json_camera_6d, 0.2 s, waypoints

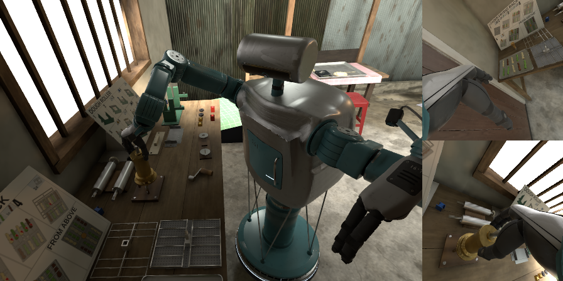R -254 46 785, 6 81 58, -84 -27 48, 58, tips 16 9 124, 21 83 125, 4 82 125. L 247 146 360, 6 83 56, 88 -31 36, 96, tips 15 12 123, 21 -106 124, 4 -106 125. Base. Camera 642, -6 -83 -56
{"right": {"position": [-0.254, 0.046, 0.785], "rotation": [-0.545, 0.512, -0.663, -0.836, -0.271, 0.478], "gripper": 0.058, "thumb": [0.016, 0.009, 0.124], "index": [0.021, 0.083, 0.125], "middle": [0.004, 0.082, 0.125]}, "left": {"position": [0.247, 0.146, 0.360], "rotation": [-0.473, -0.473, 0.744, 0.879, -0.309, 0.363], "gripper": 0.096, "thumb": [0.015, 0.012, 0.123], "index": [0.021, -0.106, 0.124], "middle": [0.004, -0.106, 0.125]}, "base": [0.000, 0.000, 0.000]}

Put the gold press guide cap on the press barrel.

{"right": {"position": [-0.254, 0.045, 0.784], "rotation": [-0.176, 0.572, -0.801, -0.982, -0.051, 0.180], "gripper": 0.067, "thumb": [0.015, 0.005, 0.124], "index": [0.021, 0.087, 0.125], "middle": [0.004, 0.088, 0.125]}, "left": {"position": [0.247, 0.145, 0.360], "rotation": [-0.473, -0.472, 0.744, 0.879, -0.309, 0.363], "gripper": 0.096, "thumb": [0.015, 0.012, 0.123], "index": [0.021, -0.106, 0.124], "middle": [0.004, -0.106, 0.125]}, "base": [0.000, 0.000, 0.000]}
